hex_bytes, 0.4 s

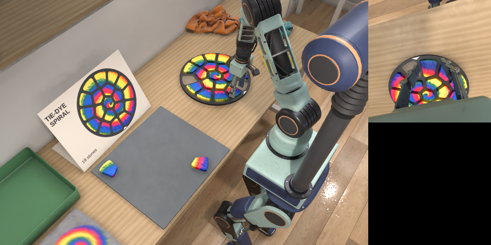R 242 1162 1062, 0 100 1, -59 1 -80, 67. Base. Camera 1224, 0 80 60, 100 0 0

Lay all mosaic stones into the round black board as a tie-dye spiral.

70DAF373E7E27F6527760800800800
